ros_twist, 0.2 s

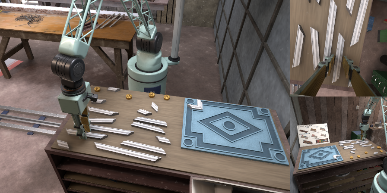R 584 -464 44, 0 0 -100, 90 -44 0, 34. Base. Camera 1277 -378 786, -74 21 -64, 26 96 1

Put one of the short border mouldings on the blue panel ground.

twist: {linear: {x: -0.001, y: 0.000, z: -0.006}, angular: {x: 0.00, y: 0.00, z: 0.00}}
gripper: {position: 0.034}
cmd_vel: {linear: {x: 0.000, y: 0.000}, angular: {z: 0.00}}
